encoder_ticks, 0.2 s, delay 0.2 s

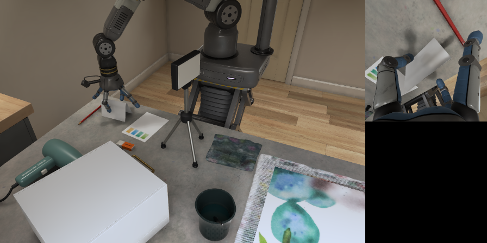R joints 42 54 89 0 38 134, 341 -287 52, -1 1 -100, -100 -7 1, 69, tips 0 -41 123, 92 0 112, 0 42 123, -96 0 108. Torso joints 249. Camera 1030 334 625, -72 -36 -59, -44 90 -1
2524,2658,3058,2045,2483,3577,69,0,-41,123,92,0,112,0,42,123,-96,0,108,249

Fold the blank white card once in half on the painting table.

2525,2657,3056,2048,2486,3576,33,0,-21,123,95,0,109,0,23,123,-96,0,108,249
